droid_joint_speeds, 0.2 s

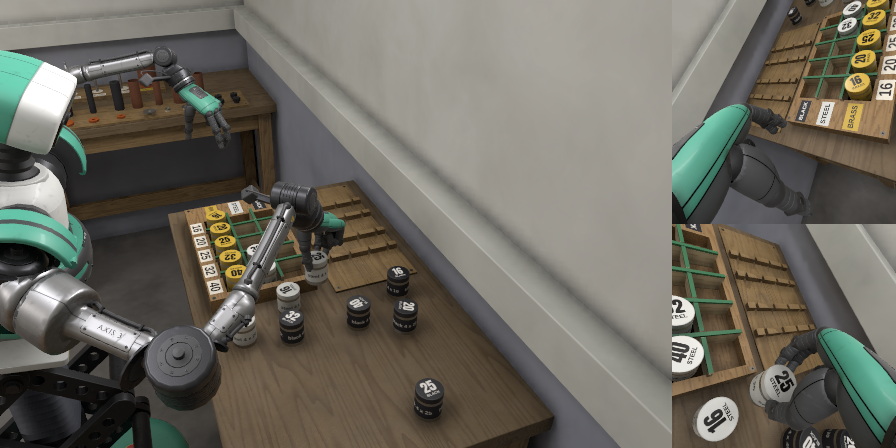R joints 78 45 -57 101 76 -73 4, 557 -109 971, -1 1 -100, 70 71 0, 39, tips 15 19 124, 24 73 125, 7 73 125, -10 40 60, -21 40 55. L joints 51 103 -30 108 124 -68 -36, 426 391 1041, -2 0 -100, -71 70 1, 93, tips 15 7 124, 24 -101 126, 7 -101 125, -10 -40 66, -21 -39 60. Torso joints 211. Base. Camera 280 -1004 1642, 29 80 -54, 94 -34 -1

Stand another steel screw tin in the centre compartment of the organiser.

[0.19, -0.32, -0.06, 0.24, -0.20, -0.26, 0.56, 0.74, 0.000, 0.000, 0.000, 0.000, 0.000, 0.000, 0.000, 0.000, 0.000, 0.000, 0.000, 0.000, -0.001, 0.005, -0.009, 0.00, 0.00, 0.00, 0.01, 0.00, 0.00, 0.00, 0.03, 0.000, 0.000, 0.000, 0.000, 0.000, 0.000, 0.000, 0.000, 0.000, 0.000, 0.000, 0.000, 0.000, 0.000, 0.000, 0.000, 0.000, 0.000, 0.00]
